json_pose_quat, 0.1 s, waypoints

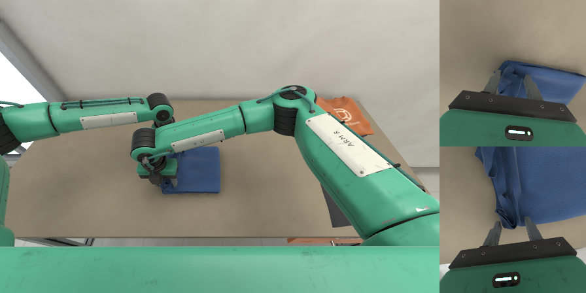R 409 188 847, -1 0 -100, 0 -100 0, 52. L 559 186 844, -1 0 -100, 0 -100 0, 53. Base. Head 0 52. Camera 131 2 1411, 61 0 -79, 0 -100 0
{"right": {"position": [0.409, 0.188, 0.847], "rotation": [0.001, -1.000, 0.001, 0.003], "gripper": 0.052}, "left": {"position": [0.559, 0.186, 0.844], "rotation": [0.001, 1.000, 0.000, -0.003], "gripper": 0.053}, "base": [0.000, 0.000, 0.000], "head": [-0.001, 0.907]}

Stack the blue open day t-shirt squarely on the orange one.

{"right": {"position": [0.408, 0.202, 0.847], "rotation": [-0.004, -1.000, 0.001, 0.001]}, "left": {"position": [0.559, 0.200, 0.844], "rotation": [0.007, 1.000, 0.002, -0.002]}, "head": [0.002, 0.906]}
